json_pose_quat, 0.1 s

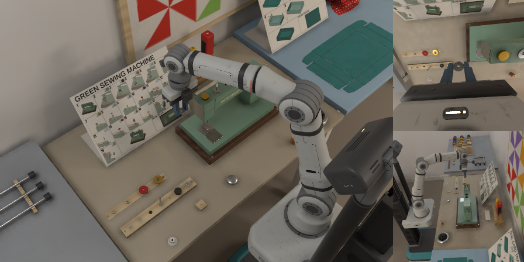R 543 171 1052, 0 0 -100, -1 -100 0, 26. Base. Camera -146 721 2079, 45 -41 -79, -67 -75 0
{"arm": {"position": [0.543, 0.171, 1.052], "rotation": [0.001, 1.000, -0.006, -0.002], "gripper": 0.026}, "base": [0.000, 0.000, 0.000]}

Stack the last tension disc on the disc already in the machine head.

{"arm": {"position": [0.547, 0.110, 1.079], "rotation": [0.004, 1.000, -0.007, -0.003], "gripper": 0.000}}
